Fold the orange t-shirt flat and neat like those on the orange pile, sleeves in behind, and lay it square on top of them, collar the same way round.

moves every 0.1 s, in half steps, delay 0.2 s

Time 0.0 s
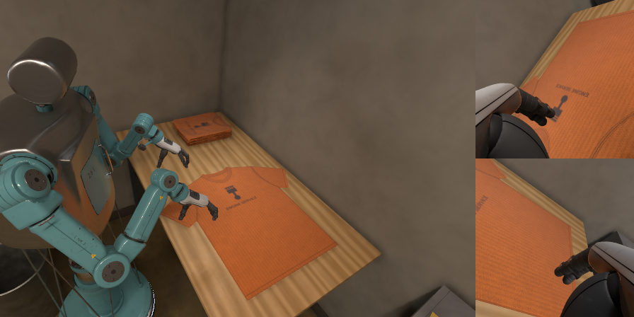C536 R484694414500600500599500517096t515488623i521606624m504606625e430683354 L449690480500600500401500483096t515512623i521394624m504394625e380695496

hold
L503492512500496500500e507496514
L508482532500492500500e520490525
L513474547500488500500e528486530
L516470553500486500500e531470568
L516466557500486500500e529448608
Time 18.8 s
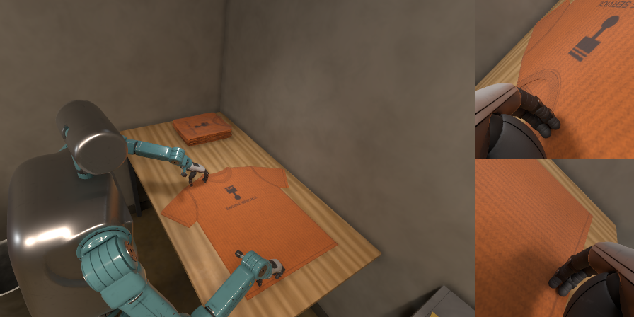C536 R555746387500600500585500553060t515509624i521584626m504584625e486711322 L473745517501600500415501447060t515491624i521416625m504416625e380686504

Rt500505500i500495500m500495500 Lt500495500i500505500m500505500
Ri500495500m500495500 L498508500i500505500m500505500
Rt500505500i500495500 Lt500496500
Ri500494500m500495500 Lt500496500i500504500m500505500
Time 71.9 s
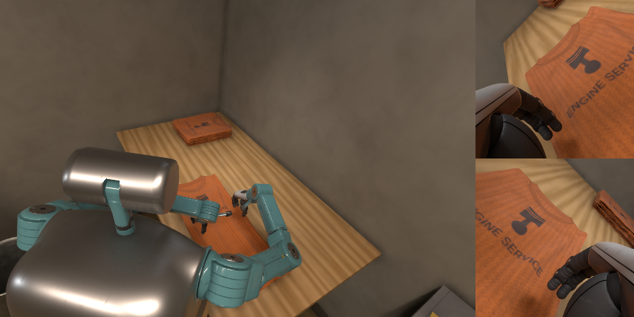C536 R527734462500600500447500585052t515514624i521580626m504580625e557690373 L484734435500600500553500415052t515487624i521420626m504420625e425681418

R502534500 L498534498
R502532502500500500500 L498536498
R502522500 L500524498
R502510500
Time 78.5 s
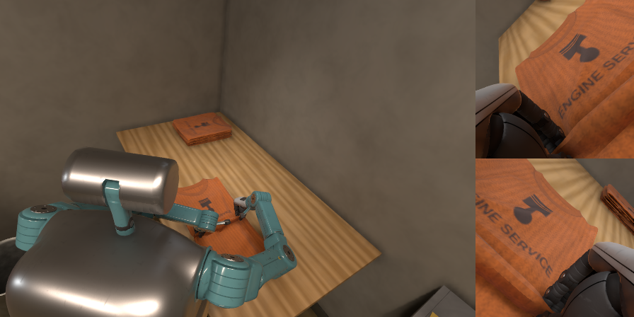C536 R527745462500600500446500584003t515532624i521549625m505551625e554694373 L484745435500600500553500415003t515467624i521450625m507449625e425686415

Ri497475487 Li497524487
Rt505539482i497475486 Li497525487m502513493
Rt505540482m503487494 Lt505461482
Rt505541481
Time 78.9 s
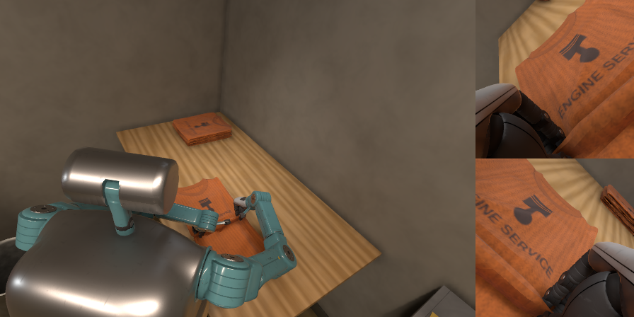C536 R527745462500600500446500584002t515531624i521548625m502549625e553694373 L484745435500600500553500415002t515468624i521450625m504450625e425686415

Rm503487493 Lt505460481
Lm499514493
hold
Rm502486492
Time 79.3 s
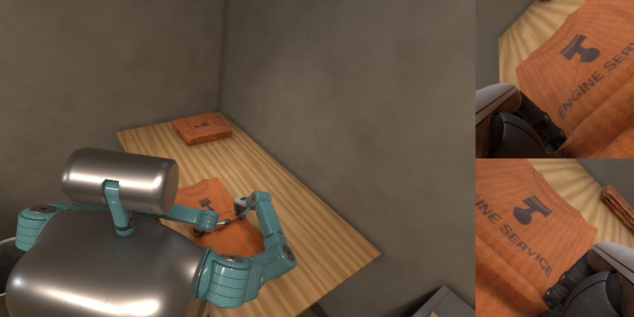C536 R527745462500600500446500584003t515531625i521548625m504549626e553694373 L484745435500600500553500415002t515468625i522451625m506450625e425686415

L500506500t505459481i496525487m501514492
hold
R502510498 Li496525486
Lt505457480i496525486m501515492
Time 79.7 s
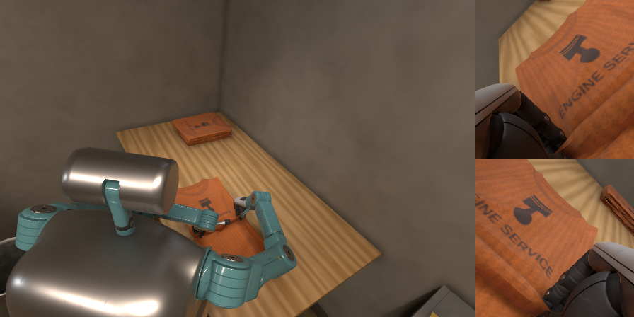C536 R527745462500600500446500584003t515531625i521548625m504549626e553694373 L484745435500600501553500415002t515469625i521452625m504451626e425686415

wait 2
R500496502 L498494502
R500482506 L496482506
R499470508 L495470508
R495462510 L493464509
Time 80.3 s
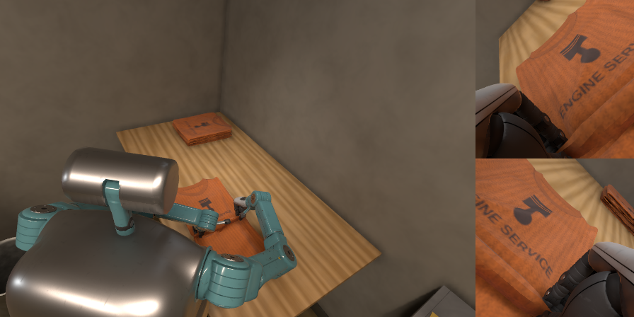C536 R527744462500600500446500584003t515531625i521548625m504549626e554693373 L483744435500600500553500415002t515468625i521452625m505451626e425686415

R495460510500500502500 L493460509500500502500
R495460512502500504500 L493460511502500504500e497468518
R495460512504500504500 L491458513504500504500e499458520
R493456515504500502500 L491456513504500504500e497462518
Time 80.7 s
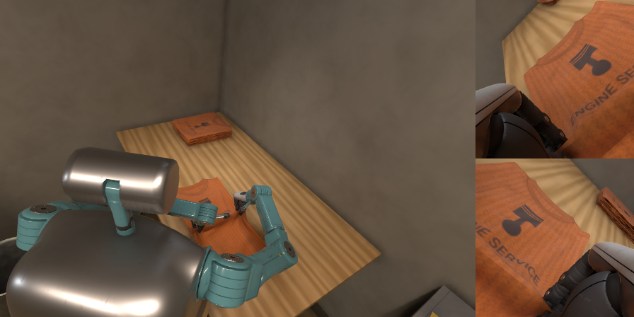C536 R527737464500600500446500584003t515531625i521548625m504549626e554691375 L482737437500600500553500415002t515468625i521452625m505451626e423683418

R491454515504500502500 L491456513504500504500e497466516
R491456515504500504500 L489456515504500504500e495460518
R493452518506500504500 L489454517504500504500e495450518
R491452519506500504500 L489452517504500504500e495450516
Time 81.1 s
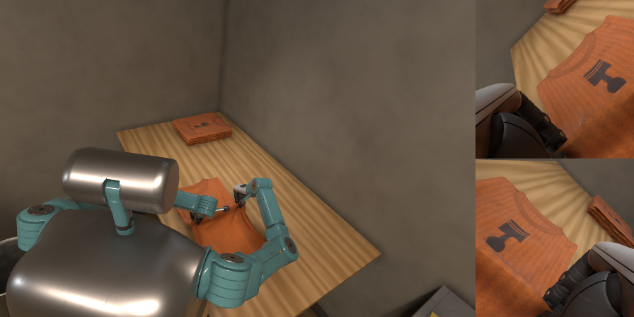C536 R525728467498600503446497584003t515531625i521548625m504550626e554688378 L480728439497600504553504416002t515468625i521451625m505451627e423675422

R489454519504500504500 L489452517504500504500e495452514
R489456519504500504500 L489454519504500504500e493450515
R487454519504500504500 L487454519504500504500e493450513
R487452519504500504500 L487454519504500504500e493454509
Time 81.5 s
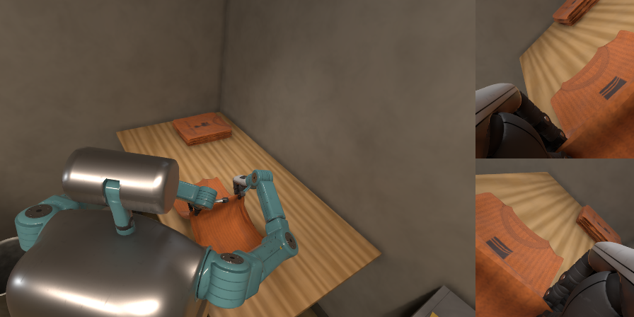C536 R523718471495600506447492584003t515531625i521548625m504550626e554685380 L478718443495600507553509416002t515468625i521451625m505451627e422665426

R487452521506500502500 L487454521504500502500e489456509
R487456521506500502500 L487456521504500502500e490454507
R485460521504500504500 L487458521504500504500e492450505
R485458521504500504500 L487458521504500504500e492448503
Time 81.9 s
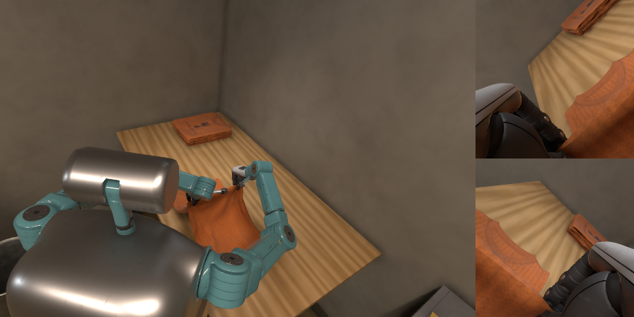C536 R520708476493599510447488584003t515532625i521548625m504550626e552680384 L475708447493599510553513416002t515468625i522451625m505451627e420655428

R485462519504502502500 L487460521504500504500e494448500
R485462521504502502500 L487462523504500502500e494448498
R487466521504500504500 L487464521504500502500e494450496
R487466519504500504500 L489466519504500502500e496452494
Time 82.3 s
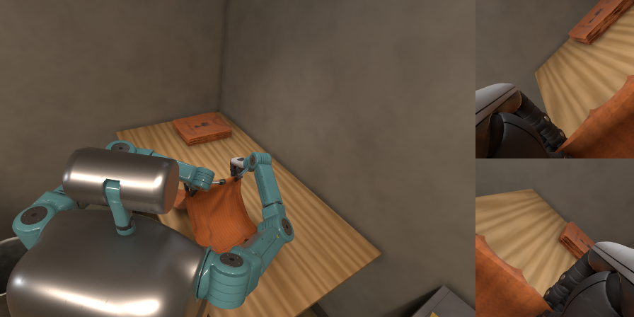C536 R517699480491599513448484584003t515532625i521548625m504550626e550676388 L472699452491599513552516416002t515468625i522451625m505451627e419644428

R487470517504500502500 L491470519504500502500e497454492
R489474517504500502500 L491474517504500502500e497460492
R493484511 L495484510502500502500e496474494
hold
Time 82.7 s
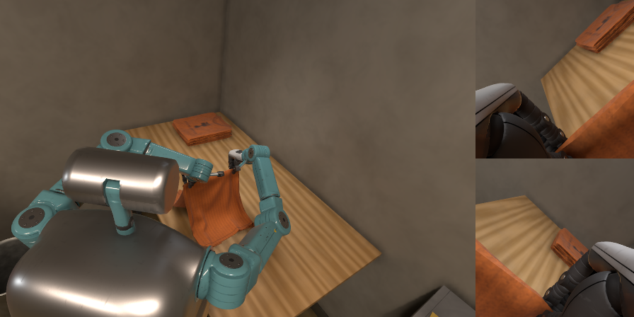C536 R514692484489598516448481583003t515532625i521548625m504550626e547672392 L470692457489598516552520417002t515468625i522451625m505451627e417634427

R500500500
L500500500
hold
hold
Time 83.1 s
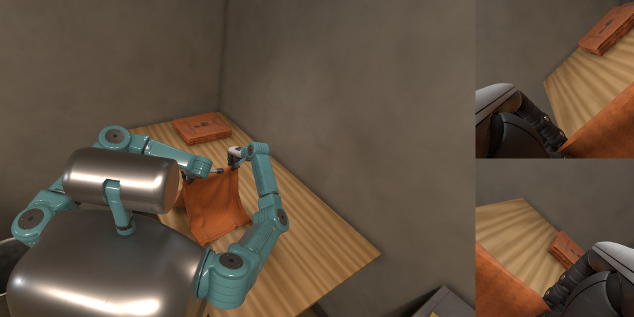C536 R513690486489598517448480583003t515532625i521548625m504550626e546671393 L469690458489598517552521417002t515468625i522451625m505450627e417631427

hold
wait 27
R496488504502500500500 L498488504502500500500
R495476508504500502500 L495476508504500502500
R493466511504500504500 L493466511504500504500
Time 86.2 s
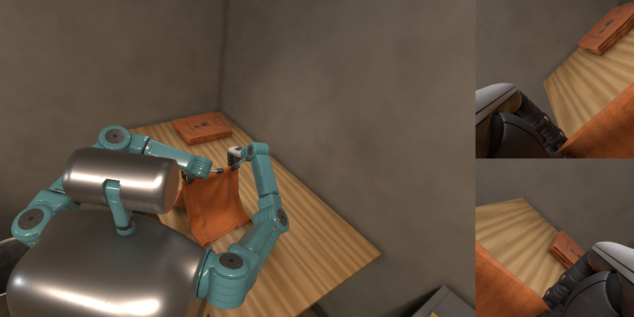C536 R513690486489598517448480583003t515532625i521548625m504550626e546671393 L469690458488598517552521417002t515468625i522451625m505450627e417631427

R491464513504500504500 L491464511504500504500e499472492
R491462513506500504500 L491462513506500504500e497458486
R491460513506500504500 L491462513506500504500e497460486
R491458515506500504500 L491458515506500504500
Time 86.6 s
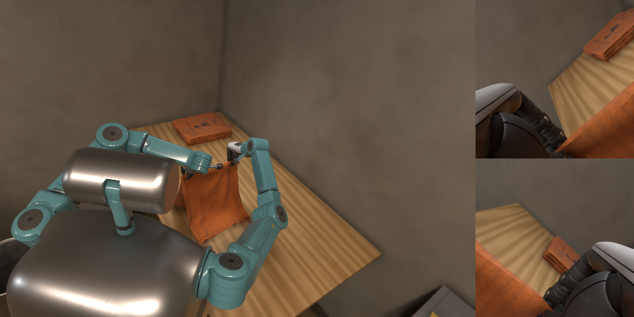C536 R512684488487597520448476582003t515532625i521548625m504550626e544668395 L467684460487597520552524418002t515468625i522451625m505450627e416627426

R489458515506500504500 L489458515506500504500
R489458515506500504500 L489458515506500504500
R489456515508500503500i496474486 L489456515506500504500
R489454515508500503500 L491454515506500504500
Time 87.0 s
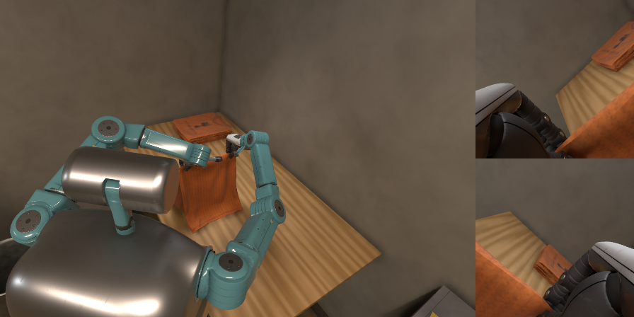C536 R510675491484596524449471581003t515532625i521548625m504550626e542663397 L465675463484596524551529419002t515468625i522451625m505450627e415620424

R491456515506500504500 L491456515506500504500
R491456515506500504500t505541480 L491458517508500503500
R489460515506500504500 L491460515506500504500
R491462513506500504500 L491462513506500504500
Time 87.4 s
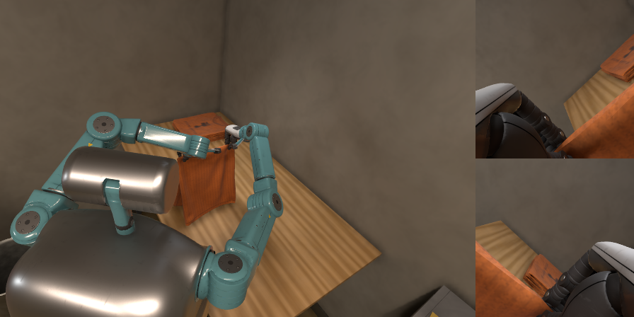C536 R507666495482594529450466580003t515531625i521548625m504550626e539658399 L463666467482594528550534421002t515467625i522451625m505450627e414616422

R491464513506500504500 L491464513506500504500
R493468513506500504500 L491468511506500504500e497482490
R495472510 L493472511e497480488
R496482504 L496484504502500502500e500490494
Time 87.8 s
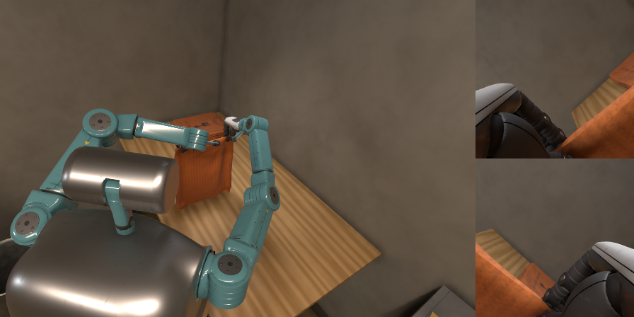C536 R505658498479592533451462578003t515531625i522548625m504550626e536653400 L461658470479592533549539422002t515467625i522450625m505450627e412613421

R498492502502500500500
L500500500
hold
hold
